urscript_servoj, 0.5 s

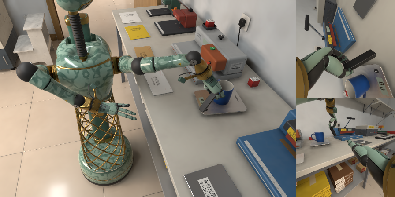R joints 134 5 46 124 -36 29 36, 295 138 55, -31 69 -65, 81 55 20, 25, tips 47 87 63, 23 121 81, 4 128 85. L joints 120 3 -93 59 -115 66 131, 400 501 160, -34 37 -87, -87 -48 13, 19, tips 13 -23 104, 18 -54 105, 4 -55 104. Torso joints 512. Camera 994 68 775, -71 18 -68, 25 97 0
servoj([2.3353, 0.0795, 0.8050, 2.1667, -0.6249, 0.5022, 0.6237]) # right
rq_move(177) # right
set_thumb([0.047, 0.087, 0.063]) # right
set_index([0.023, 0.121, 0.081]) # right
set_middle([0.004, 0.128, 0.085]) # right
servoj([2.0955, 0.0533, -1.6317, 1.0277, -2.0151, 1.1584, 2.2849]) # left
rq_move(196) # left
set_thumb([0.013, -0.023, 0.104]) # left
set_index([0.018, -0.054, 0.105]) # left
set_middle([0.004, -0.055, 0.104]) # left
set_torso([0.512])

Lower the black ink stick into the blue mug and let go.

servoj([2.3362, 0.0790, 0.8048, 2.1675, -0.6240, 0.5033, 0.6233]) # right
rq_move(176) # right
set_thumb([0.048, 0.087, 0.063]) # right
set_index([0.023, 0.120, 0.081]) # right
set_middle([0.003, 0.129, 0.086]) # right
servoj([1.9652, 0.1446, -1.8780, 1.0120, -2.1617, 0.9392, 2.3397]) # left
rq_move(243) # left
set_thumb([0.016, -0.046, 0.096]) # left
set_index([0.016, -0.038, 0.099]) # left
set_middle([0.004, -0.049, 0.102]) # left
